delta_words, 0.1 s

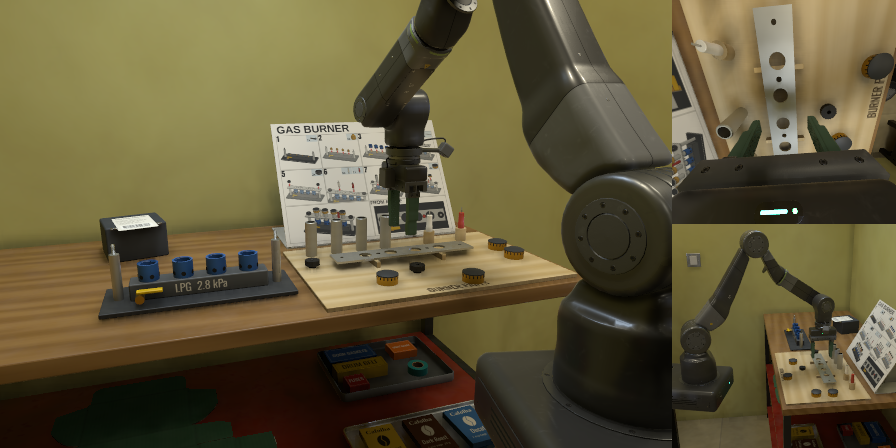R 128 245 981, 0 100 -1, 32 0 -95, 66. Base. Camera 325, 0 24 97, 100 1 0

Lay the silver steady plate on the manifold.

R right 4 down 16 away 4 tipaway 0 close 1 B500500500
